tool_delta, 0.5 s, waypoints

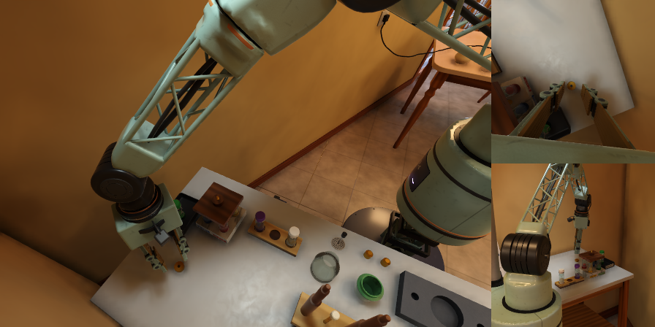R -218 677 233, 3 99 -12, -85 -3 -52, 46. Camera 771, -2 76 64, 100 2 0

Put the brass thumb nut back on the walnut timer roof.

R492496564504487493500
